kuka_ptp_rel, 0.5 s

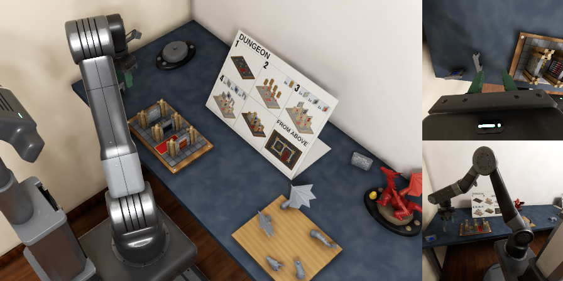R joints -65 42 75 0 63 53, 348 472 118, 0 -1 -100, 22 -98 1, 40. Torso joints 416. Base. Camera -191 -606 1271, 40 47 -79, 75 -66 -1

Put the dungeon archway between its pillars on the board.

PTP_REL {A1 -1.90, A2 5.18, A3 -5.87, A4 0.17, A5 0.82, A6 -2.48}
